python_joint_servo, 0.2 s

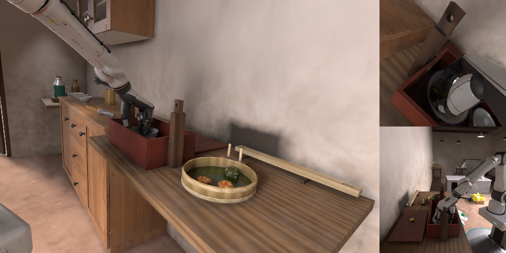R joints -7 11 109 -29 28 25, 674 65 62, 1 0 -100, 99 -14 1, 35, tips 21 38 177, 34 94 178, 9 94 178, -14 57 94, -30 55 85. Torso joints 368. Base. Camera -16 -585 307, 85 47 -22, 50 -86 8
arm.servo_j([-0.126, 0.195, 1.911, -0.509, 0.494, 0.443])
arm.gripper.move(0.035)
arm.move_thumb(0.021, 0.038, 0.177)
arm.move_index(0.034, 0.094, 0.178)
arm.move_middle(0.009, 0.094, 0.178)
arm.move_ring(-0.014, 0.057, 0.094)
arm.move_little(-0.030, 0.055, 0.085)
torso.move(0.368)
base.move(0.000, 0.000, 0.000)

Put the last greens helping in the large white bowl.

arm.servo_j([-0.125, 0.192, 1.907, -0.504, 0.502, 0.433])
arm.move_thumb(0.021, 0.038, 0.176)
arm.move_little(-0.030, 0.055, 0.084)
